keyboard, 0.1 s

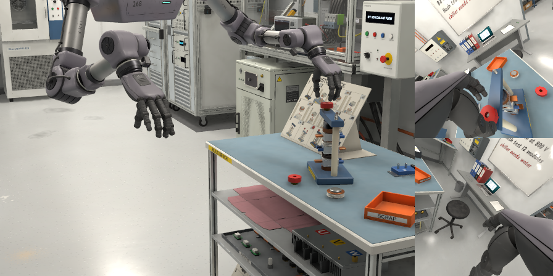R -140 344 1435, 0 100 0, 71 0 -71, 96, tips 15 -12 123, 26 105 124, 5 106 125, -16 106 122, -40 102 103. L 401 386 2055, 0 100 0, -56 0 83, 53, tips 15 -13 124, 24 -81 126, 5 -81 126, -11 -40 66, -27 -38 59. Base. Camera 657, 0 25 97, 100 1 0

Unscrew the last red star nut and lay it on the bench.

L> d3 r1 w2
